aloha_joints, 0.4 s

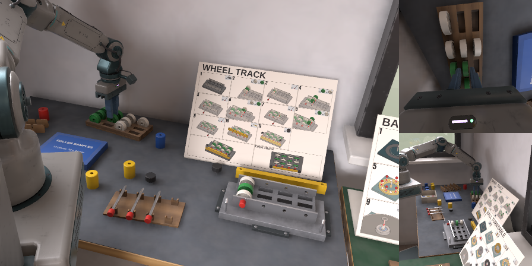R joints -10 74 -49 75 59 57 74, 649 -180 51, 0 0 -100, -82 57 0, 20. Torso joints 599. Base. Camera -526 -219 648, 85 -20 -50, -19 -98 7
[-0.168, 1.293, -0.849, 1.317, 1.034, 0.994, 1.294, 0.18, 0.599, 0.000, 0.000, 0.000]

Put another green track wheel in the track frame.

[-0.167, 1.295, -0.848, 1.316, 1.035, 0.992, 1.293, 0.06, 0.599, 0.000, 0.000, 0.000]
